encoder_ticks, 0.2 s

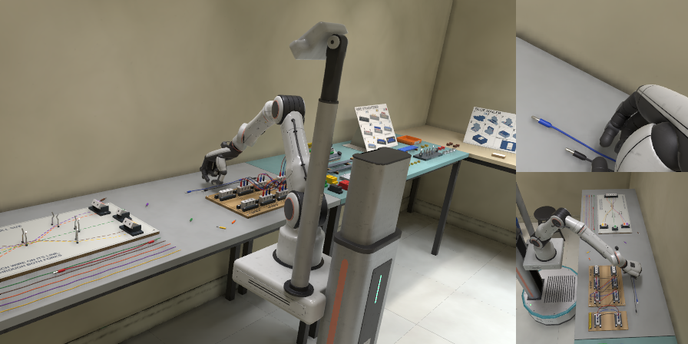R joints 28 35 88 33 40 -64, 724 -224 30, 0 17 -98, 100 -4 -1, 6, tips 24 47 155, 25 87 157, 9 61 105, -14 57 94, -30 55 84. Torso joints 414. Base. Camera -766 1263 785, 61 -73 -31, -74 -66 12
2369,2441,3049,2424,2498,1320,6,24,47,155,25,87,157,9,61,105,-14,57,94,-30,55,84,414,0,0,2048

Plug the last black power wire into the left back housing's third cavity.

2365,2443,3057,2436,2494,1305,5,25,49,154,26,84,155,9,62,105,-14,57,94,-31,56,84,414,0,0,2048
